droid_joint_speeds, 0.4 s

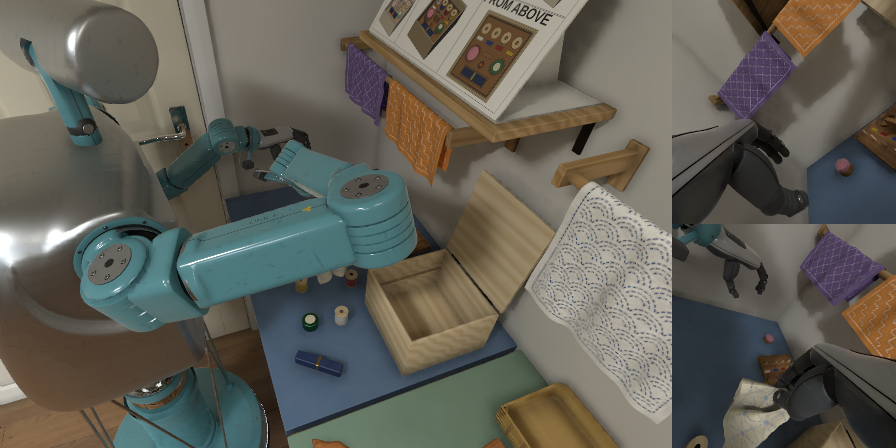R joints 118 29 -112 123 59 -59 80, 456 -41 217, 0 0 -100, 89 45 0, 0, tips 16 46 121, 21 57 125, 4 54 123. L joints 17 22 -10 130 4 -66 22, 541 231 193, 53 -2 -85, -85 3 -53, 52, tips 16 -13 124, 21 -80 125, 4 -81 126. Torso joints 278. Base. Camera 105 -642 807, 41 63 -67, 84 -54 2

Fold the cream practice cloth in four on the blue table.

[0.03, 0.27, -0.02, 0.29, -0.10, -0.29, 0.36, 1.00, 0.000, 0.000, 0.000, 0.000, 0.000, 0.000, 0.000, 0.000, 0.000, 0.00, 0.00, 0.00, 0.00, 0.00, 0.00, 0.00, 0.46, 0.000, 0.000, 0.000, 0.000, 0.000, 0.000, 0.000, 0.000, 0.000, 0.000, 0.000, 0.000, 0.000]
